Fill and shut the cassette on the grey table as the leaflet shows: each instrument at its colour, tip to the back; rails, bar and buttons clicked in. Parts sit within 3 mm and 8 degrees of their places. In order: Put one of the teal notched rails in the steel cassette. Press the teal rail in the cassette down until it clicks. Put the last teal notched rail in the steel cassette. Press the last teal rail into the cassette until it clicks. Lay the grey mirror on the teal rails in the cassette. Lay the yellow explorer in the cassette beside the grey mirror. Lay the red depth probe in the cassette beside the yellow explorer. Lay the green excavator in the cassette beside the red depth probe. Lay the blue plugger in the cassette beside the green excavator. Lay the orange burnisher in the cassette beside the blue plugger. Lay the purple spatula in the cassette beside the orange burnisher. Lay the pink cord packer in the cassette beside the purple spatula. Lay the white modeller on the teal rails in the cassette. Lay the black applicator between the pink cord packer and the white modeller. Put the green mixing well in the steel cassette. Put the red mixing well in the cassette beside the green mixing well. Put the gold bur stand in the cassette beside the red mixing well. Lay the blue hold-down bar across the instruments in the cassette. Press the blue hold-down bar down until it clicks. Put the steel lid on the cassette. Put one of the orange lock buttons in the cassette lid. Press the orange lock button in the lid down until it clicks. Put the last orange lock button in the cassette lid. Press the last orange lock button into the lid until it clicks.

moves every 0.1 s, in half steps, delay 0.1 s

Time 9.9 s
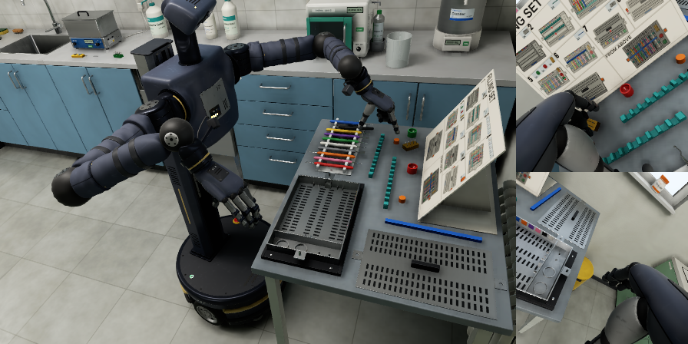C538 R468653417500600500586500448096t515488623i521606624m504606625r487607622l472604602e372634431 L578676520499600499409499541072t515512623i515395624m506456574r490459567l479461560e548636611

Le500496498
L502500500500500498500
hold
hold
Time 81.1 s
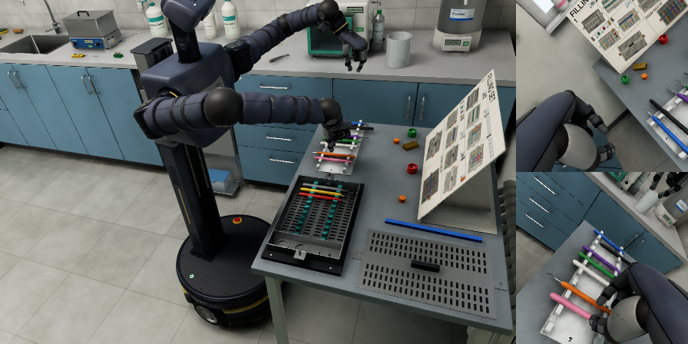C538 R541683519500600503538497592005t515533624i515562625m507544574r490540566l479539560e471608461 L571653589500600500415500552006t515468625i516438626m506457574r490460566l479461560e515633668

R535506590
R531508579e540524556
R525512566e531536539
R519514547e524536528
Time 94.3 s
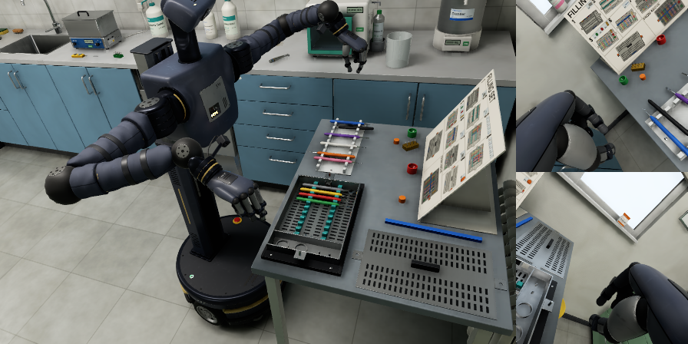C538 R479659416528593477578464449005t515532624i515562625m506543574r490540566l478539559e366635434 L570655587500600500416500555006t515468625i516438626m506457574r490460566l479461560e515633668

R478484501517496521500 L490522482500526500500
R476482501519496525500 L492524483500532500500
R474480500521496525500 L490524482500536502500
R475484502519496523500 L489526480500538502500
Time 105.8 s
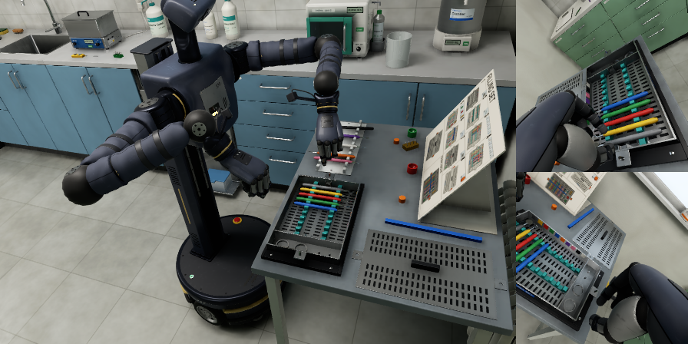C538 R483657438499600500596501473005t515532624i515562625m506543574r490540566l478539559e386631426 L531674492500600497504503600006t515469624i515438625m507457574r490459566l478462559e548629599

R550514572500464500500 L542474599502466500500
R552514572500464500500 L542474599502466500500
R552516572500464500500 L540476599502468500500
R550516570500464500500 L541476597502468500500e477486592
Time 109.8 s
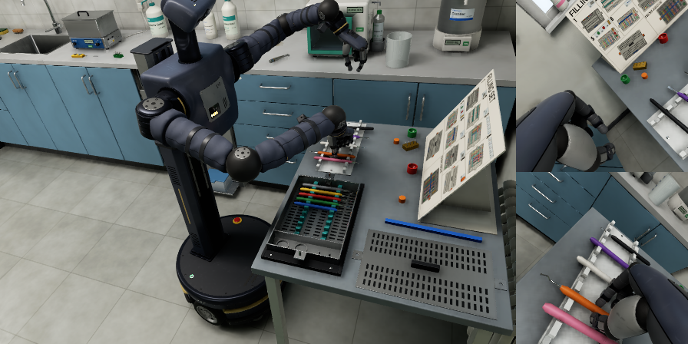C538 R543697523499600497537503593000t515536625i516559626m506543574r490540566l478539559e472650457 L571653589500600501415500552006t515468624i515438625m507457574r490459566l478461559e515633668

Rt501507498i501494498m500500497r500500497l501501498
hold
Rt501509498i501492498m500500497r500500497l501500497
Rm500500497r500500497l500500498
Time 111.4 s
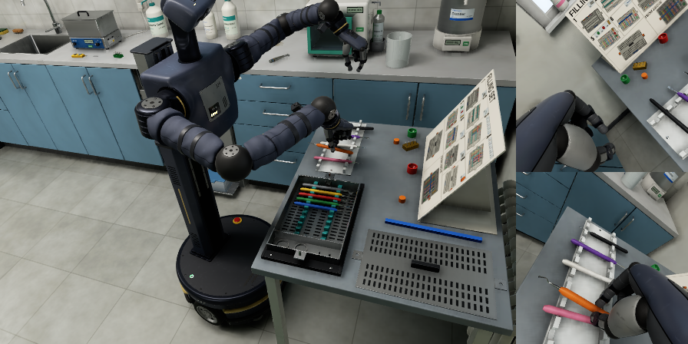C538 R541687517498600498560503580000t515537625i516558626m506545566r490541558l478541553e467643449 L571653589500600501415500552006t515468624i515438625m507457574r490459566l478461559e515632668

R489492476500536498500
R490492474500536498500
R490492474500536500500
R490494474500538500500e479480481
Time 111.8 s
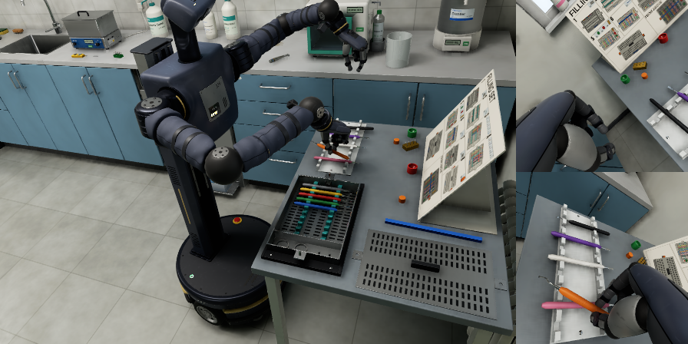C538 R538685510499600498582502557000t515537625i516558626m506545566r490541558l478541553e461639443 L571653589500600501415500552006t515468624i515438625m507457574r490459566l478462559e515632668

R489496476500538500500
R490496474500536500500
R490496474500536500500
R490496474500536500500t502508497r500501500
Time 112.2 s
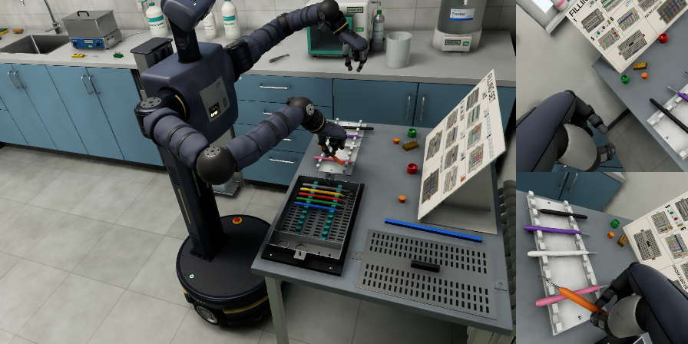C538 R536684505499600499594502535000t515537625i516558626m506545566r490541558l478541553e458637440 L571653589500600501415500552006t515468624i515438625m507457574r490459566l478461559e515632668

R487496476500536500500
R488498474500536500500
R490498474500536500500
R490498474498536500500
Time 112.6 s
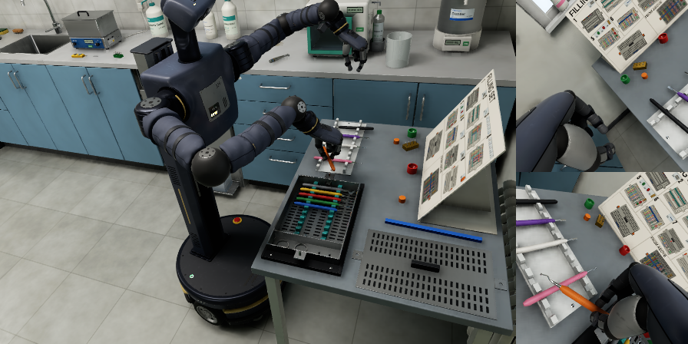C538 R533683499499600500600501504000t515537624i516558626m506545566r490542558l478541553e455636438 L571653589500600501415500552006t515468624i515438625m507457574r490459566l478462559e515632668

R489498476498536500500e498492498
R490498474500538500500e500492500
R490498474500538498500e502492502
R490498474498536500500
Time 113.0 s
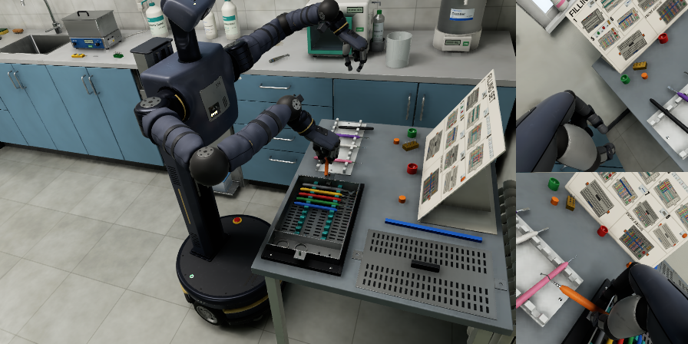C538 R531683493500600500597500476000t515537624i516558626m506545566r490542558l478541553e454634438 L571653589500600501415500552006t515468624i515438625m507457574r490459566l478461559e515632668

R490498474498536500500
R489500476500536500500
R487500476500536500500
R487500476500536500500
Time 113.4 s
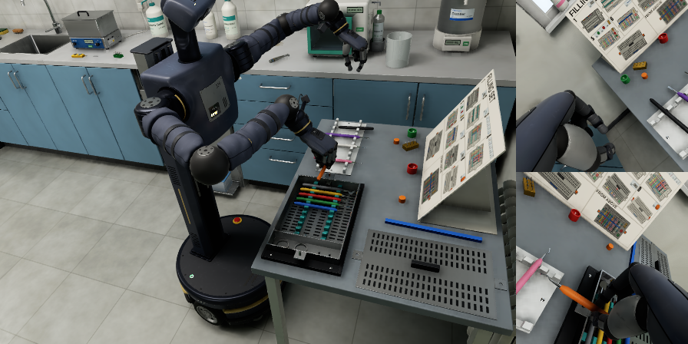C538 R529683488500600500586500450000t515537624i516558626m506545566r490542558l478541553e455634438 L571653589500600501415500552006t515468624i515438625m507457574r490459566l478462559e515632668

R490500474498536500500
R490500474498536500500t500507498
R490500474500536500500e507496505
R489500476500536500500e505492505
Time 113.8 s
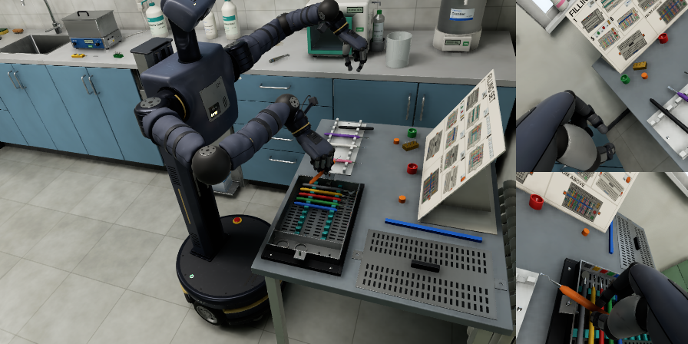C538 R526683482500600500569500428000t515537624i516558626m506545566r490542558l478541553e456634439 L571653589500600501415500552006t515468624i515438625m507457574r490459566l478461559e515632668

R489502476498536500500
R490502474498536502500e507496505
R490500474500536500500e507474507
R489502476500536500500e509460509
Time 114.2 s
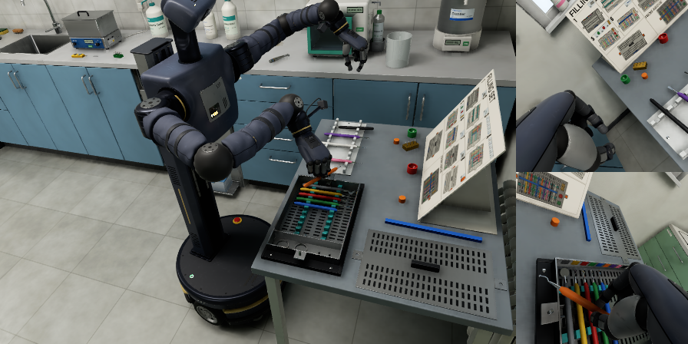C538 R524683476500600499547499412000t515537624i516558626m506545566r490542558l478541553e457632440 L572653589500600501415500552006t515468624i515438625m507457574r490459566l478462559e515633668

R490502474498536500500e508454511
R490502474498536500500e506456511
R490502474500538502500e508462513
R489502476500538502500e508458515
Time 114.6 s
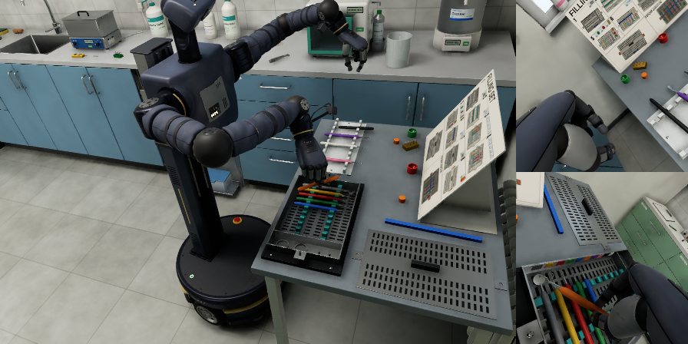C538 R522684471500600498520498402000t515537624i516558626m506545566r490542558l478541553e459622442 L571653589500600501415500552006t515468624i515438625m507457574r490459566l478461559e515632668

R489502476500536500500e508456517
R490502474498536500500e506466515
R490504474498536500500e506476513
R490506474500536502500e506482511
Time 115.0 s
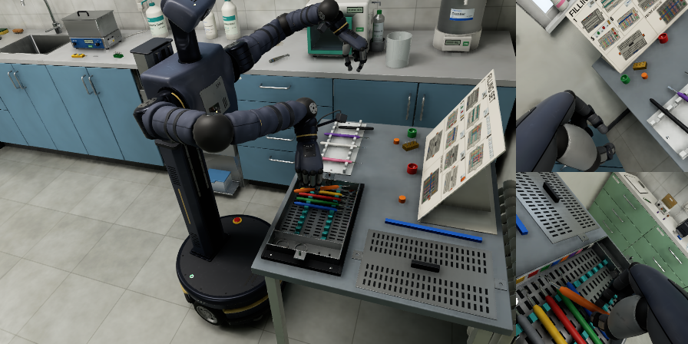C538 R519685465500600498492498400000t515537624i516558626m506545566r490542558l478541553e460615446 L571653589500600501415500552006t515468624i515438625m507457574r490459566l478462559e515633668

R490504474500534502500e505492507
R489508476500532500500e502504500
R489512476500528500500
R489518476500518500500t502507498
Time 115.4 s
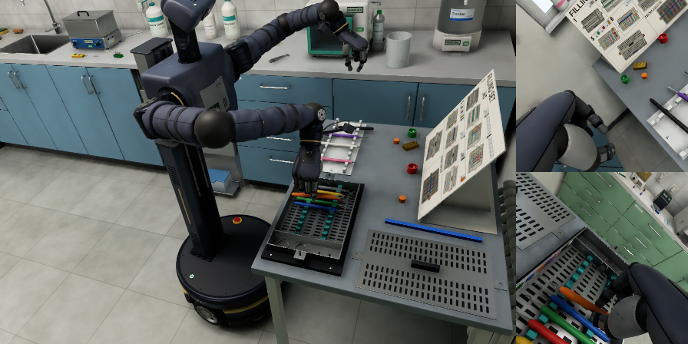C538 R517686460499600498470498405000t515537624i516558626m506545566r490542558l478541553e461614446 L571653589500600501415500552006t515468624i515438625m507457574r490459566l478462559e515632668

R491526480498512500500
R495528489
R500524498
R500514500
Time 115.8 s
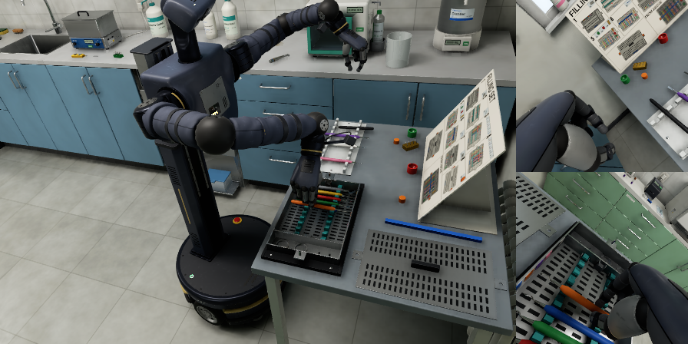C538 R516692457499600497462497407000t516537624i516557626m506545566r490542558l478541553e461618445 L571653589500600501415500552006t515468624i515438625m507457574r490459566l478461559e515632668

hold
hold
R500506502502498500500
R502514502502496500500
R502514500500496500500
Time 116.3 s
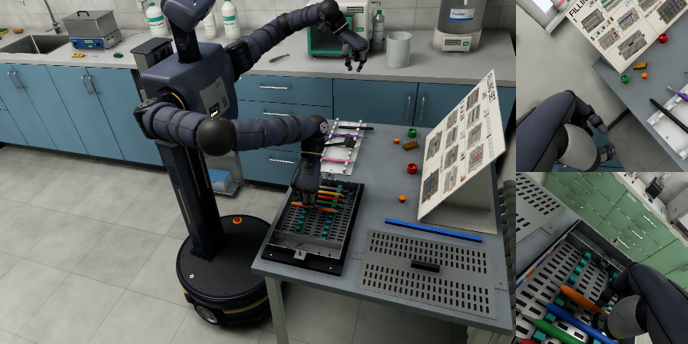C538 R516693457499600498463497407000t516537624i516557626m506545566r490542558l478541553e461619445 L571653589500600501415500552006t515468624i515438625m507457574r490459566l478461559e515632668

R500512500
R500508500
R500506500t500505499i501494498
Rt500502499i500498499
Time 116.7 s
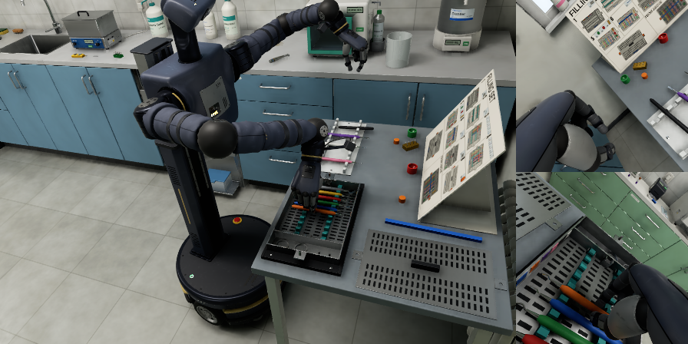C538 R516696457499600498465497406000t516537624i516557626m506545566r490542558l478541553e461621445 L571653589500600501415500552006t515468624i515438625m507457574r490459566l478462559e515632668

Rt500499500i500501500
Rt500498500i500502500
Rt500496500i500503500
Rt500495500i499503500
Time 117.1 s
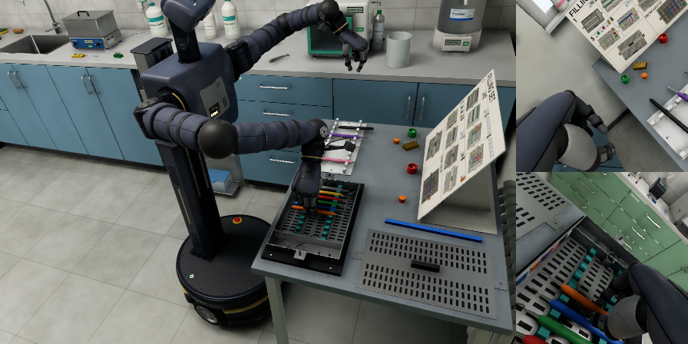C538 R516696457499600498465497406001t516536624i516560626m506545566r490542558l478541553e461621445 L571653589500600501415500552006t515468624i515438625m507457574r490459566l478461559e515632668

hold
Rt500494501
Rt500494501i500501500
Rt500493501
R500498500
R500496502t500492502
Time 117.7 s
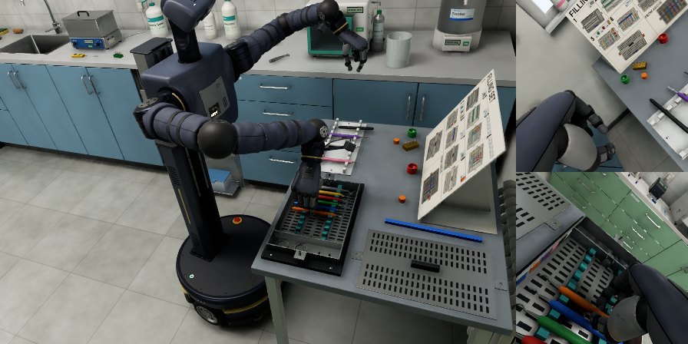C538 R516696457499600498465497407004t516534623i515562626m506545566r490542558l478541553e461621445 L571653589500600501415500552006t515468624i515438625m507457574r490459566l478462559e515632668

R500494502
Rt500493502
hold
Rt500494501
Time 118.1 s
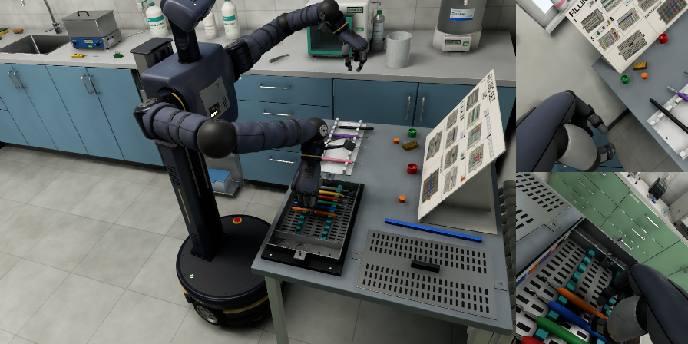C538 R516695457499600498465497406007t516532624i515562626m506545566r490542558l478541553e461620445 L571653589500600501415500552006t515468624i515438625m507457574r490459566l478461559e515632668

hold
R502498502 L500502498
R502486502 L495506489500502500500
R500472500500498500500 L489512480500508500500
R493452493500492500500t499500500m500500502r500500502l500500502 L486514474500518500500
R486438488500486500500t499504499m500501503r500499504l500499504e467456487 L485516467500526500500
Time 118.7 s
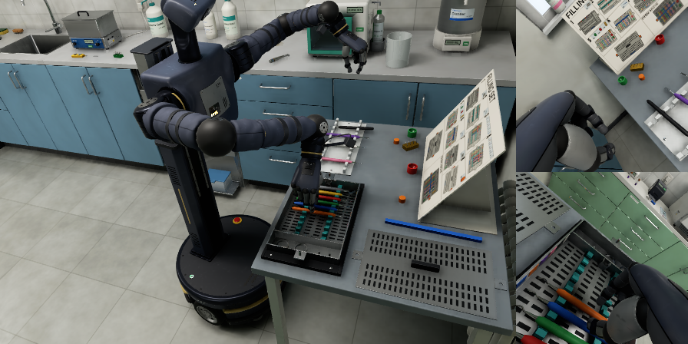C538 R516692457499600498465497406012t516527625i515562626m506545566r490542558l478541553e460619445 L570654587500600501416500554006t515468624i515438625m507457574r490459566l478461559e516632668

R475442480500476500500t499505499i500499499m500499506r500499504 L483518463500532500500
R467452475500468500500r500499504l501499504 L481520463500536500500
R464458471502464500500m500500503r500499503 L481522461500538502500
R462462468502464500500t500501500m500500502r500499503 L483522461500538502500
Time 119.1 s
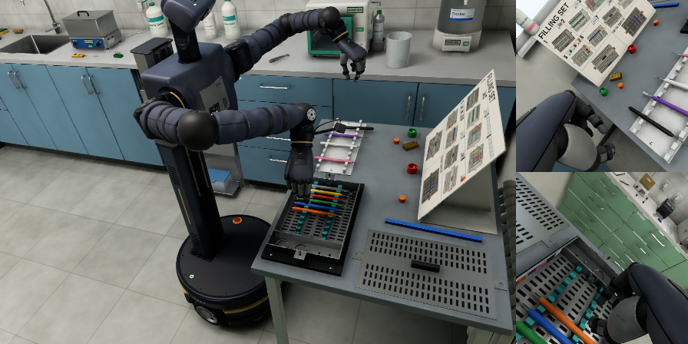C538 R510679453499600498486498401007t515531624i516562625m507544571r490541563l478539558e446609438 L566659578500600501434499575006t515468624i515438625m507457574r490459566l478462559e519632665

R460466468500464500500t500501500m500500502r500500502l500500501 L483524463500538500500
R458468468500464500500r500500501 L483524463500538500500
R457470465500464500500 L483526463500538500500e517494482
R457470463500464500500m500500501 L483526463500538500500
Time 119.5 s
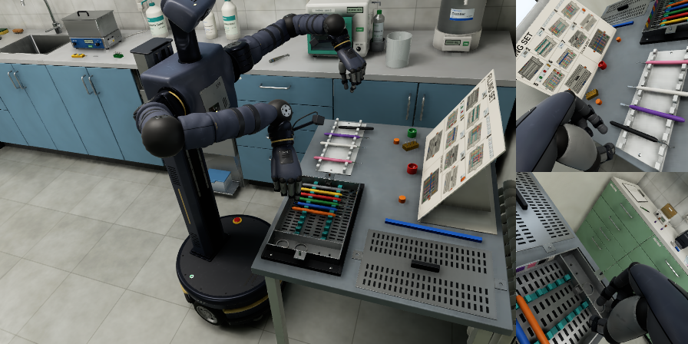C538 R502671445500600498514498401006t515532624i515562625m507544573r490540566l478539559e427607430 L562665569500600502459498591006t515468624i515438625m507457574r490459566l478461559e523632662

R457472463502464500500 L483524463500538500500
R457474465502464500500e401514486 L483528465502536500500
R457474465500464500500 L483530465502536500500
R457474463500464502500 L485530467500538500500
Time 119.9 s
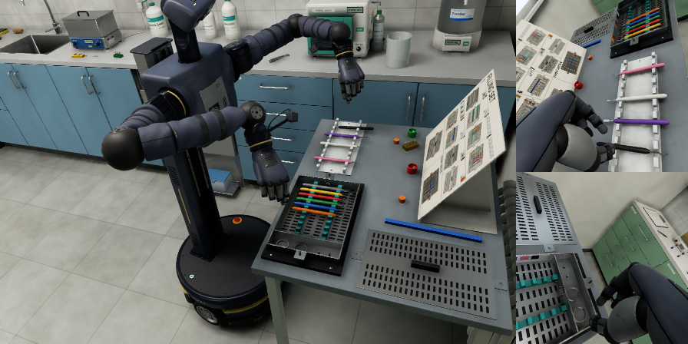C538 R492665437501600499541499409006t515532624i515561625m507544574r490540566l478539559e405611427 L559671561501600503486497599006t515468624i515438625m507457574r490459566l478461559e528632656

R455476463500464502500 L484532469500538500500
R455478463500464500500 L486532470500538500500
R455478463502464500500 L488534472500536500500
R455478463502464500500 L489534478500534500500
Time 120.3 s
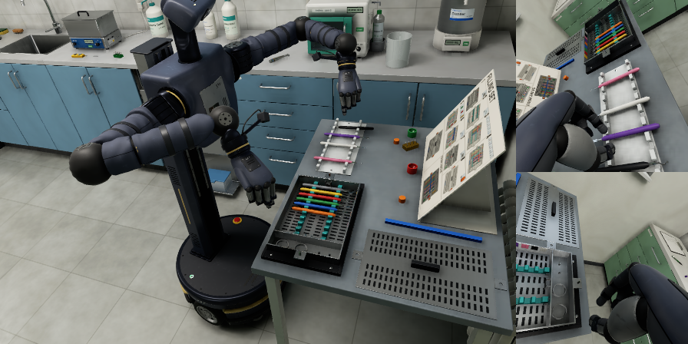C538 R483660430500600499561499421006t515532624i515561625m507544574r490540566l478539559e390618427 L556677555501600503512497599006t515468624i515438625m507457574r490459566l478462559e532633651

R457478465500466500500 L490534482500528500500
R460480468500468500500 L494530487500522500500e515504480
R464484472500474502500 L497528493502516500500e510502485
R467484475500480502500 L499524496500508500500e507502491
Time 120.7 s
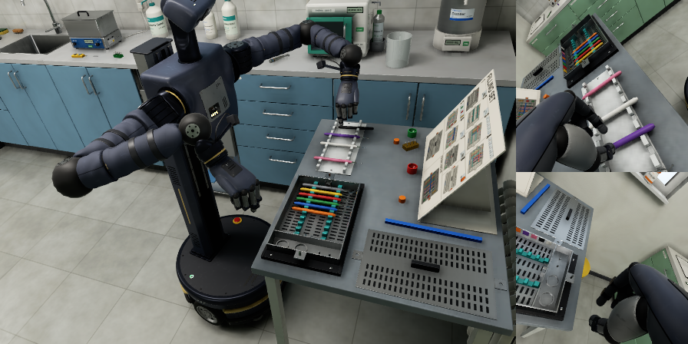C538 R473655422500600500581500442006t515532624i515561625m507544574r490540566l478539559e374628431 L554685551502600503535497594006t515468624i515438625m507457574r490459566l478461559e537635644

R475488480500488502500 L500514500500502500500
R482492485
R491496493500498500500 L500500502
R498498498
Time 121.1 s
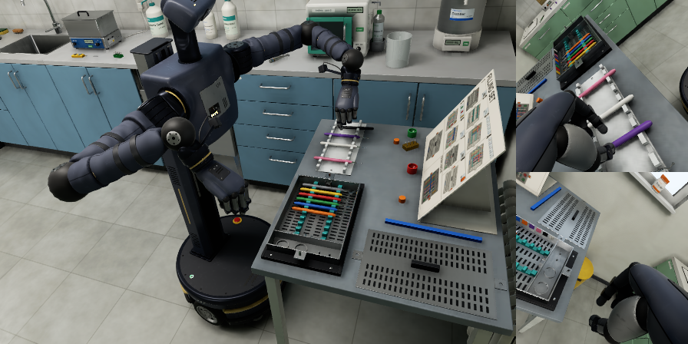C538 R468653418499600500585500448006t515532624i515561625m507544574r490540566l478539559e371631432 L554687551502600503537497593006t515468624i515438625m507457574r490459566l478461559e537635644

hold
hold
L500510500
L498520500
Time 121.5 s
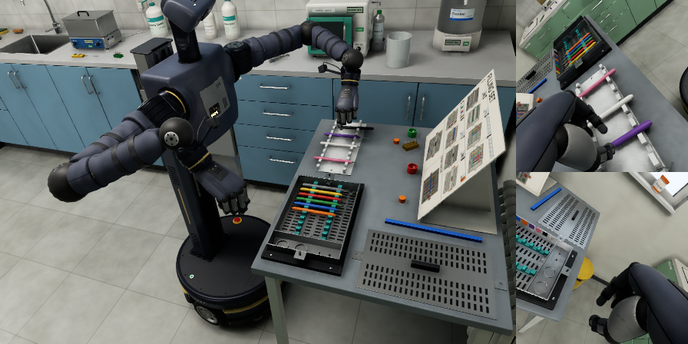C538 R468653418500600500586500448006t515532624i515561625m507544574r490540566l478539559e371631432 L554688551502600503537497593006t515468624i515438625m507457574r490459566l478462559e537636644

L498522500
L500522500
L500526500
L500526500
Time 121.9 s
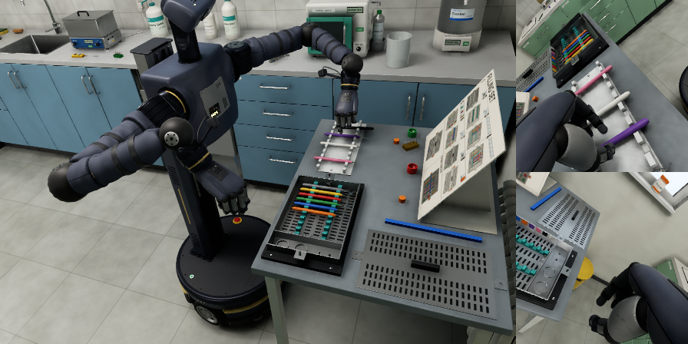C538 R468653418500600500586500448006t515532624i515561625m507544574r490540566l478539559e371631432 L553693551502600503537496593006t515468624i515438625m507457574r490459566l478461559e537638644

L500522500
L500518500
hold
L500502500
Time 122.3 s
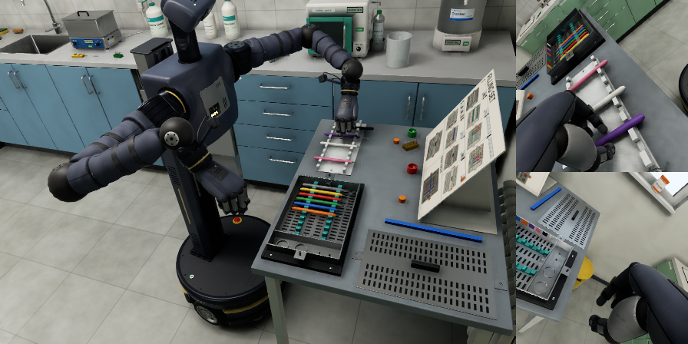C538 R468653418500600500586500448006t515532624i515561625m507544574r490540566l478539559e371631432 L553697551502600503537496593006t515468624i515438625m507457574r490459566l478462559e537639644

L500500500500500502500t500496500i501504500
Li501505500
Lt500496500
Lt499496500i500505500
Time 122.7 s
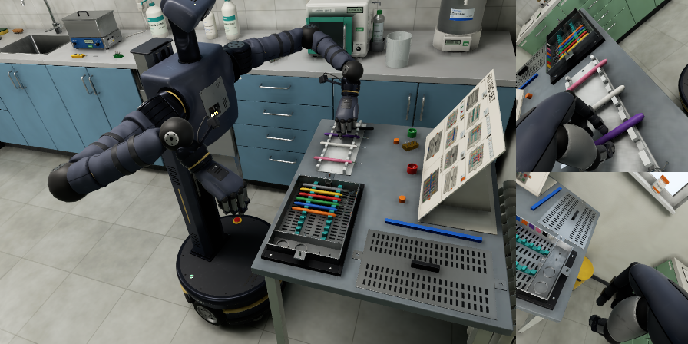C538 R468653418500600500586500448006t515532624i515561625m507544574r490540566l478539559e371631432 L554698551501600503537497593002t515466624i516441626m507457574r490459566l478461559e537639644

Lt500499500i500502500
Lt500495498i500506498m500500499r500500498l501499499
L500500500t501494498i501507497m500500497r500500497l501499498
Lt501492498i502509498l501499497
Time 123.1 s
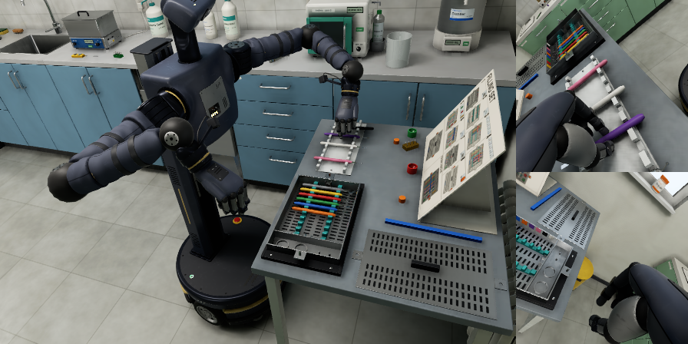C538 R468653418500600500586500448006t515532624i515561625m507544574r490540566l478539559e371631432 L553697551501600503537497593001t515465625i516442626m507456574r490459566l479461559e537639644

Li501508498m500500497r500500497
Lm500500497r500500497l500500498
Lm500500497l500500498
L500498500m500500497r500500497l500500498
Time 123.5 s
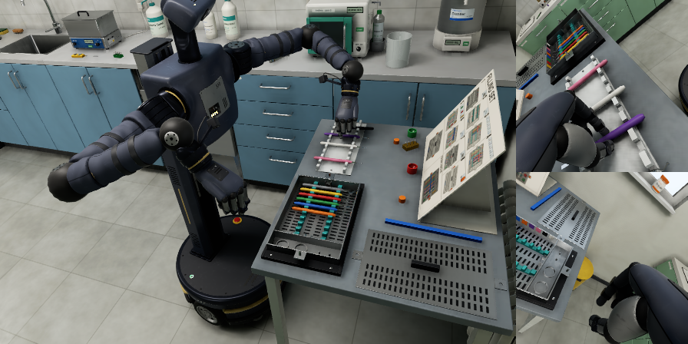C538 R468653418500600500586500448006t515532624i515561625m507544574r490540566l478539559e371631432 L553697551501600503537497593000t515464625i516443626m507456570r490459562l479460556e537639644

L500486500
L500472498m500500497r500499498l500499498
L495462489
L489460476
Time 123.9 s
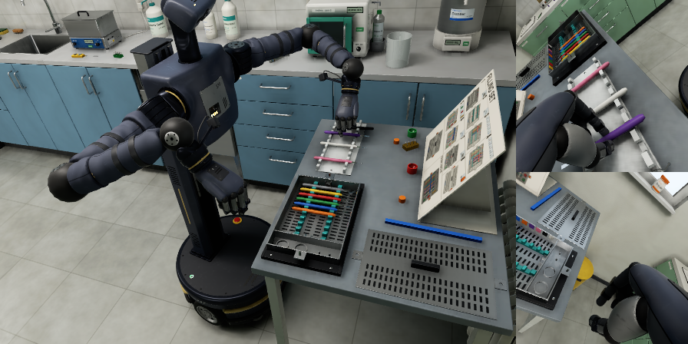C538 R468653418500600500586500448006t515532624i515561625m507544574r490540566l478539559e371631432 L553693550501600503537497593000t515464625i516443626m507456566r490459559l479460553e537638643

L481464451
L472470427e530486446
L465478410498500500500e530484432
L461484403e529488423
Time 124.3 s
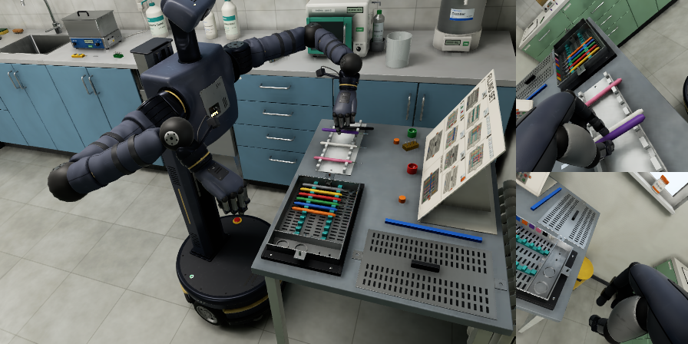C538 R468653418500600500586500448006t515532624i515561625m507544574r490540566l478539559e371631432 L548686538501600503537497593000t515464625i516443626m507456566r490459559l478459553e543635632

L462488401498500502500e526488417
L462490401
L460492401498500500500
L460494401496500499500
